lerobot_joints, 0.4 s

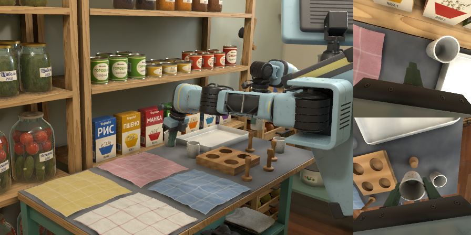R joints 112 37 -75 113 90 -102 74, 456 -145 150, 0 0 -100, 2 -100 -1, 55. L joints 115 3 -103 37 -90 67 -143, 722 93 41, 26 0 -97, 1 -100 0, 0. Torso joints 390. Base. Camera -385 1317 575, 64 -73 -25, -74 -67 3
{"right_j1.pos": 111.6, "right_j2.pos": 37.0, "right_j3.pos": -75.4, "right_j4.pos": 112.7, "right_j5.pos": 89.5, "right_j6.pos": -101.6, "right_j7.pos": 74.0, "right_grip.pos": 50, "left_j1.pos": 114.7, "left_j2.pos": 2.6, "left_j3.pos": -103.0, "left_j4.pos": 36.9, "left_j5.pos": -90.4, "left_j6.pos": 66.9, "left_j7.pos": -143.0, "left_grip.pos": 0, "t1.pos": 390.0, "forward.pos": 0.0, "left.pos": 0.0, "turn_left.pos": 0.0}

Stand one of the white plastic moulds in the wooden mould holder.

{"right_j1.pos": 112.2, "right_j2.pos": 21.9, "right_j3.pos": -76.8, "right_j4.pos": 98.9, "right_j5.pos": 86.3, "right_j6.pos": -101.2, "right_j7.pos": 74.9, "right_grip.pos": 48, "left_j1.pos": 114.7, "left_j2.pos": 2.6, "left_j3.pos": -103.0, "left_j4.pos": 37.0, "left_j5.pos": -90.4, "left_j6.pos": 66.9, "left_j7.pos": -143.0, "left_grip.pos": 1, "t1.pos": 390.0, "forward.pos": -0.1, "left.pos": 0.2, "turn_left.pos": 0.0}
